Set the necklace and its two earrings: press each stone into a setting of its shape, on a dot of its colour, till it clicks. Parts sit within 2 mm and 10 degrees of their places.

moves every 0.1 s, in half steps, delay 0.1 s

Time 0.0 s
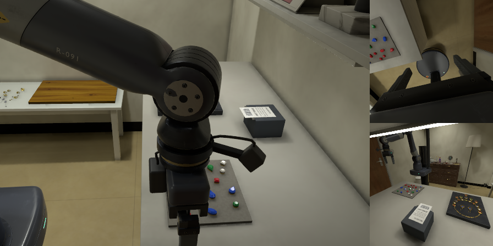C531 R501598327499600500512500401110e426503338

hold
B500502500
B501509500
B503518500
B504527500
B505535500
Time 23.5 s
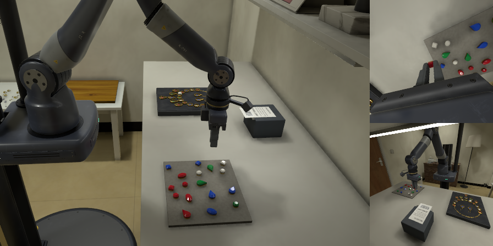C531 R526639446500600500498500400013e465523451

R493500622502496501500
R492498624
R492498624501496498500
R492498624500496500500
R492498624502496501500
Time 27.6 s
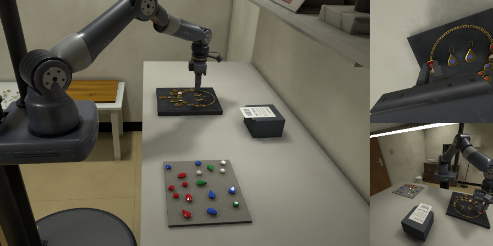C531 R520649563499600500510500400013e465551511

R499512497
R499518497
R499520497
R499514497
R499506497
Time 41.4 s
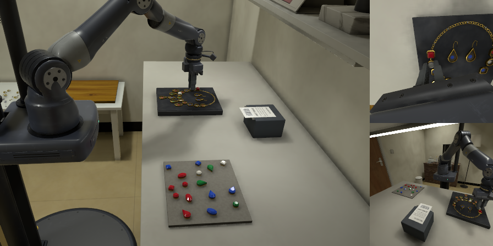C531 R513649562500600500535500406014e461546511

hold
R499496497
R499498497
hold
hold
R500498496500500500510
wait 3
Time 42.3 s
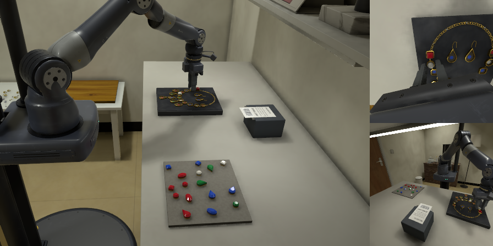C531 R514649562500600500535500406024e461546511

hold
R498498499
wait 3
R499486497
R497474497
R498470488
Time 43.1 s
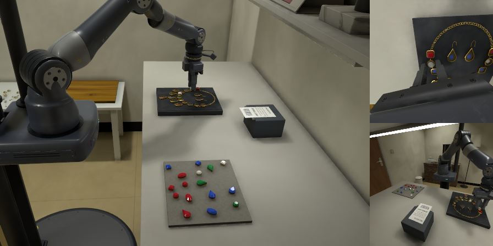C531 R514647562500600500535500406024e461546511

R498470478
R500474452500498500500
R500478426
R500484396500498500500
R501490377500498500500
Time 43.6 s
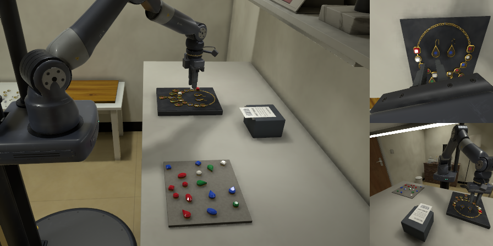C531 R514641550500600500536500407024e460537505

R500494368500496500500
R500498368
R500498370498498499500
R501498371498498499500
R500498368498496499500
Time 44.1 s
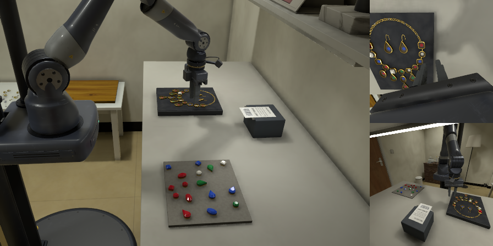C531 R514640514500600500539500408024e459524486

R500500370
R500500370
R501498371500498500500
R501498371500496500500
R502498369498496499500
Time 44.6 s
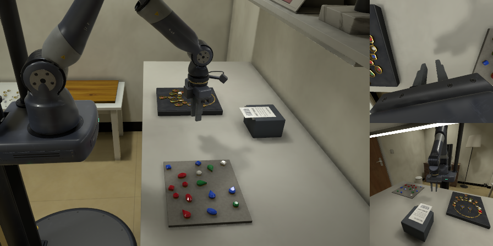C531 R515640479500600501541501409024e458519469

R501500371
R501500373497498501500
R500506368
R501514373498498499500
R501526388498498499500
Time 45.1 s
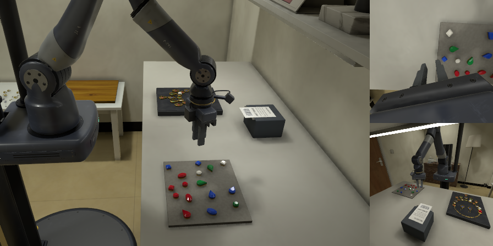C531 R515641443500600500543500410024e459518451

R499534407498498499500
R500532437
R500524463
R501514483
hold
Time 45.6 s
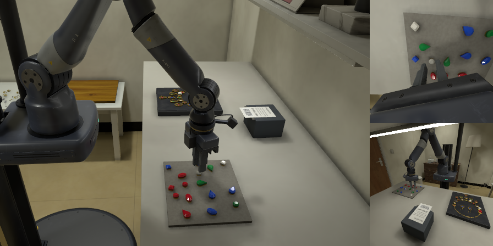C531 R515649425500600500544500410024e464523439

R499500502500498500500
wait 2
R498498499
hold
R498506499500502500500
R499518502501502503500
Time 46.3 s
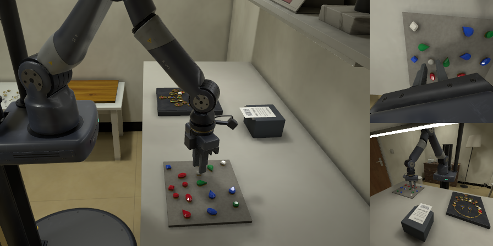C531 R516649425500600500545500411024e464524439

R499522502
R499516502
hold
R498502499
R498500499500500500476
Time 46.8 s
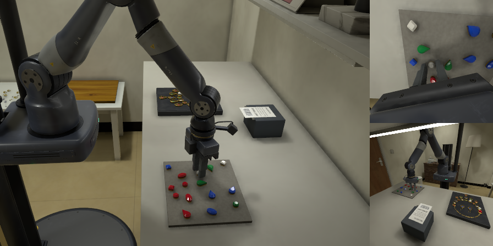C531 R516653425499600500544501410024e467526438

hold
hold
hold
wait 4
R499498502
hold
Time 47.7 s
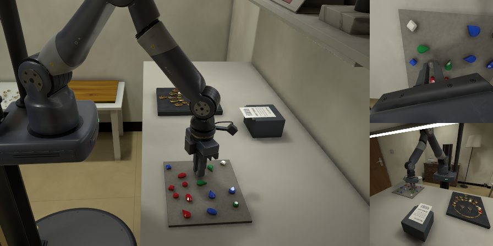C531 R515653425499600500544501410014e467527438

hold
hold
R498482499
R497464501
R497454507
R499456519
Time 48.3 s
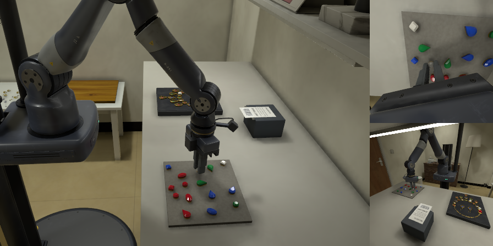C531 R515649425499600500544501410014e465524439

R500462543500502500500
R500470567
R501478593501502498500
R500488610501504498500
R501494617
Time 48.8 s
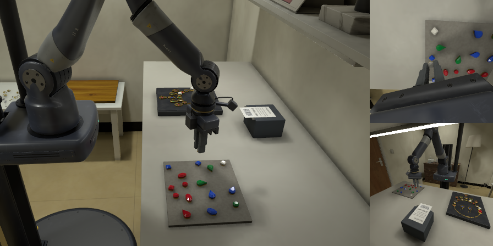C531 R516640440499600500543500410014e459519448

R501498617502502501500
R502498620502504501500
R502500616
R500500615503502499500
R500498617503504499500
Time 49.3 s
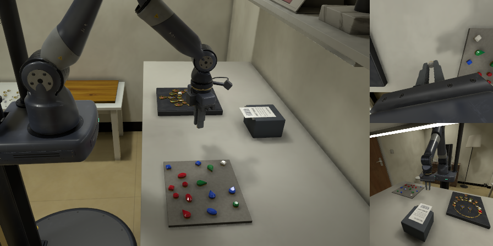C531 R516639472499600500540500408014e459519464

R501498619
R503500618502502501500
R500502615502504501500
R500504615
R499510601501502498500
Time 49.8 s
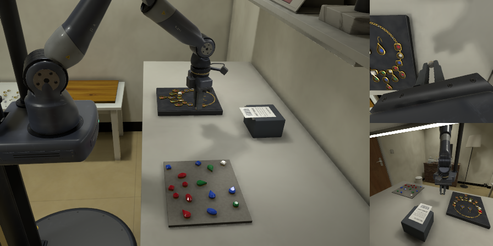C531 R517640505499600500537500407014e460523480

R501512581501502498500
R501512555
R500508530502502501500
R499504513
hold
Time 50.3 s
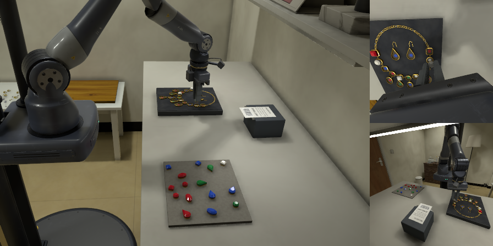C531 R517643525500600500535500406014e462529491

hold
R499498497
hold
hold
R499498497
R500498496
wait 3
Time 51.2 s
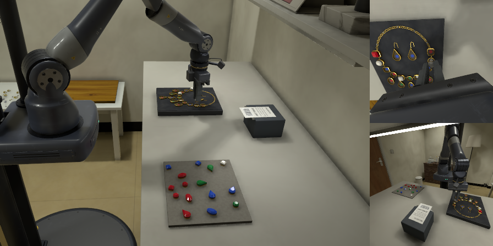C531 R517643525500600500535501406014e462530491

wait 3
R498510499
R498520499500498500500
R499520497
R499512497
R499506497
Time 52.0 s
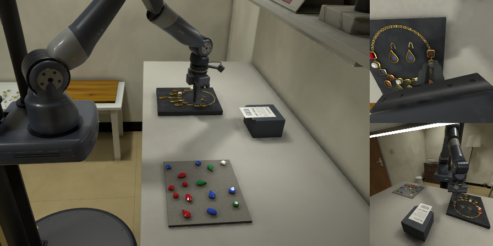C531 R517647525500600500536500407014e463531492

R498504499
R501504498
R501506498
R501510498
R501514498
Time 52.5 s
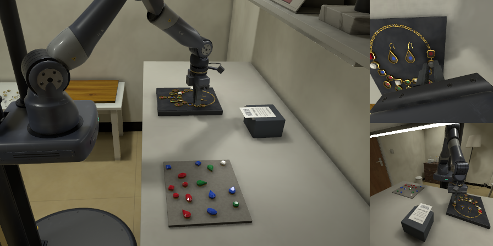C531 R517648525499600500536501407014e464532492

R501520498
R501522498
R501516498
R501508498
R501502498
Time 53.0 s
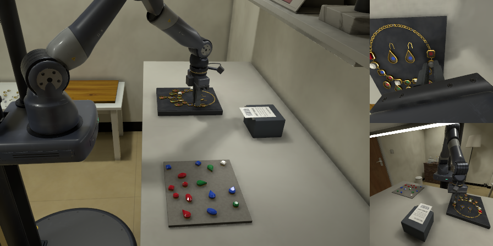C531 R517648525500600500536501407014e464532492

R501496498
hold
hold
R501494498
R501492498
hold
hold
R501494498
R501496498
R501498498
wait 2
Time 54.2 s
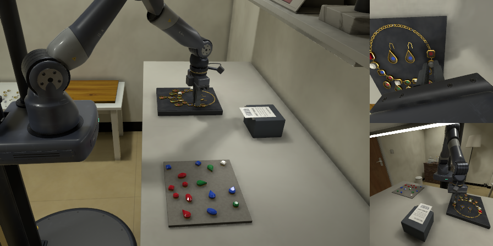C531 R517648525499600500536501407014e464532492

R501498498500500500510
R501498498500500500509
hold
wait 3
R499486497
R497476497
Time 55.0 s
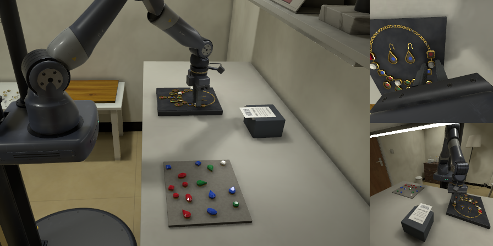C531 R517648525499600500536500407023e464532492

R496472490
R493472480
R489474459
R484480435
R476486412500502500500
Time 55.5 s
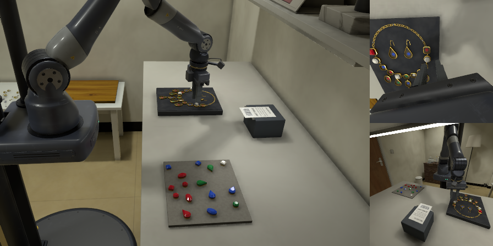C531 R516642521499600500536500407023e461527488

R472492395
R468496388
R469498386498502499500
R470498384
R471498386500502500500
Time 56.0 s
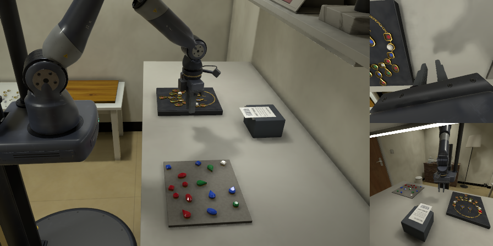C531 R509640493500600500534500406023e456518474

R469500386
R467500385
R470498388498502499500
R469500386
R470508388
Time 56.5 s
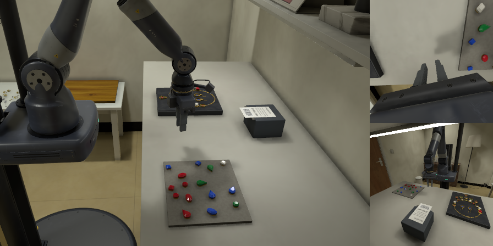C531 R501640462500600501533501406023e451512458

R472516389497502501500
R475526403
R479534420
R484532444
R491524468
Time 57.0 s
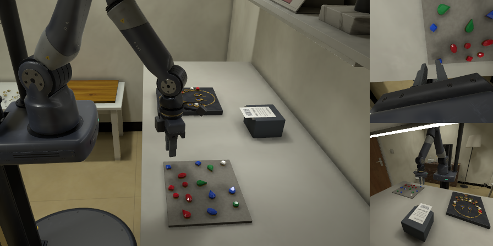C531 R494645435500600501532501405023e452514444

R497514486
hold
hold
hold
hold
hold
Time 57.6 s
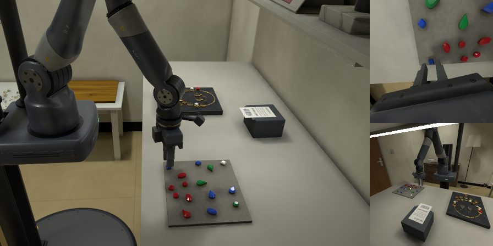C531 R493649431500600500532500405023e454515442

R499500502
hold
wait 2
R498512499500502500500
R499524497502502501500
R501522498
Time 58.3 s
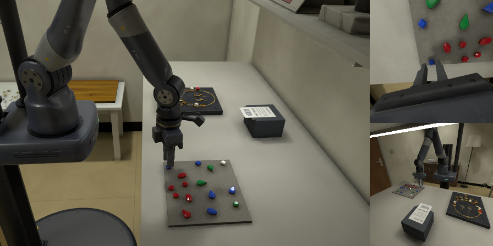C531 R493650431500600500531500405023e455516441

R500512500
hold
hold
R498500499500500500477
hold
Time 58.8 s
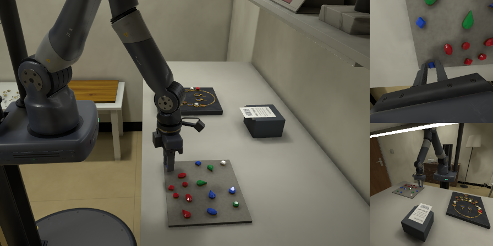C531 R493653431499600501531501405023e457518440

hold
hold
hold
hold
R498480499
R499462502
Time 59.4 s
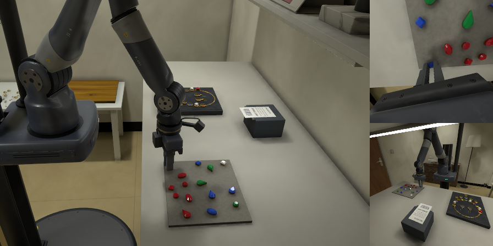C531 R493653431499600501531501405013e457518440

R499456508
R501456518500502500500
R507462540
R512470565500504500500
R515480589500506500500
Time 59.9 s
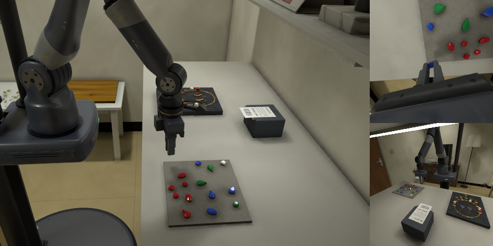C531 R494642437499600500530501405013e449512445

R519488605501506498500
R521494612503508499500
R522498615503508499500
R521500612502508501500
R520500614502508501500
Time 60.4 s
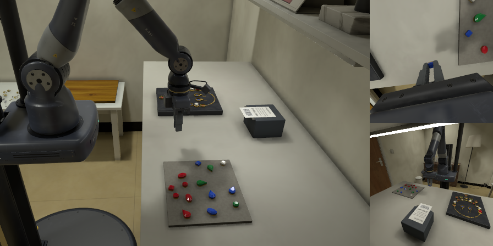C531 R500639466500600500523500403013e450512459

R521500612503506499500
R521498612501506498500
R521498612500508500500
R521500612502508501500
R521504612503508499500
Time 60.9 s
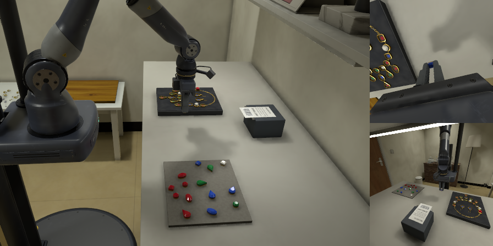C531 R505639498500600499516499401013e453516475

R520506608503506499500
R518508598502506501500
R514512577500506500500
R510512554
R505508530503502499500
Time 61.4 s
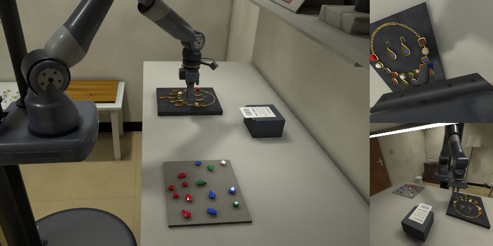C531 R510642524500600499510499401013e458525489

R502502512
hold
R499498497
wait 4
R498498495
hold
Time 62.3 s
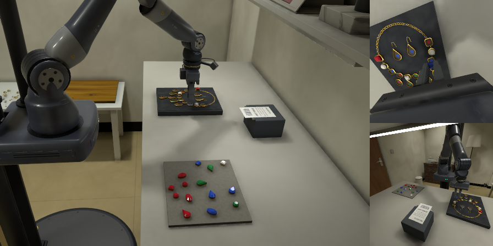C531 R511643527500600500509500400013e458527492

R499498497
hold
hold
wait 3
R500510500
R500522500499498502500
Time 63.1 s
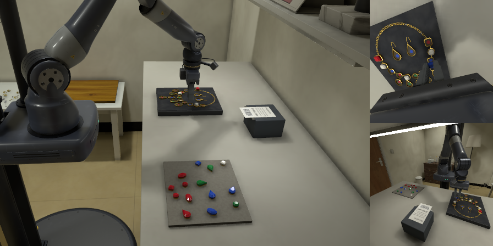C531 R511643527500600500510500400013e458527492

R500522500
R498514499500500500500
R498508499
R499504497
R499502497
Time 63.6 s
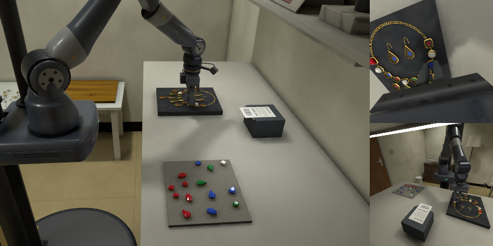C531 R511648527499600500510500401013e461530493

R499504497
R498508499
R498510499
R499516497
R499518497
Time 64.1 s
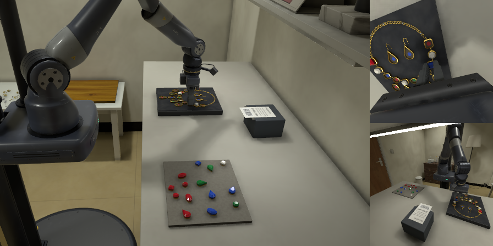C531 R511649527500600500510500401013e461530493

R499512497
R499504497
R499498497
R499492497
hold
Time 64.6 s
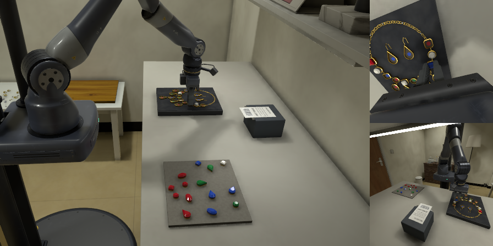C531 R511649527499600500510500401013e461530493

hold
R498494499
R498496499
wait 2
R499498497500500500510
hold
R499498497
hold
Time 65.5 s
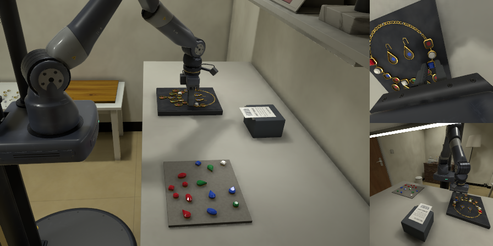C531 R511649527499600500510500401023e461530493

hold
hold
R498486499
R497474497
R498468490
R497470477500502500500
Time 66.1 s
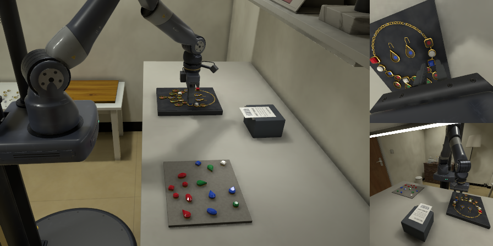C531 R511645527499600500510500401023e460529493

R495476455500506500500
R493480432500510500500
R491484407500514500500
R488490387500516500500
R488496378500516500500
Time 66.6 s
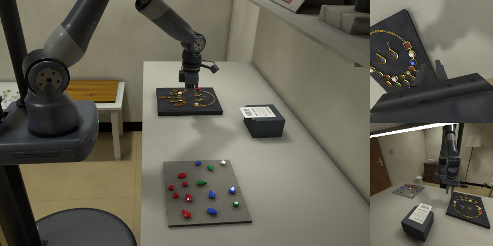C531 R509640509499600500501500400023e457522484

R487498380500516500500
R488498383498516499500
R488498378498518499500
R488500383500518500500
R488500383500516500500
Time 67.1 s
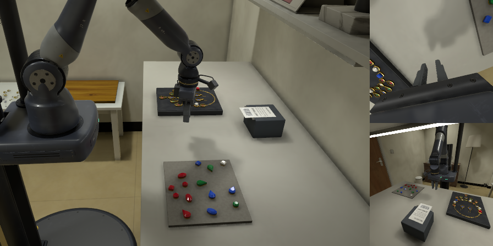C531 R506639476500600501485501401023e454515467

R487500380498516499500
R488498378497516501500
R488498383497516501500
R488500383498516499500
R487500380500518500500
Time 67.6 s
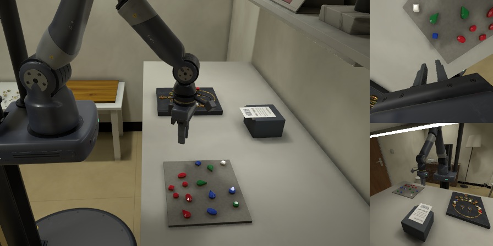C531 R503639444500600500470500405023e452513451

R488500383500518500500
R488506383497516501500
R488516383497516501500
R492526399498514499500
R492534414498512499500
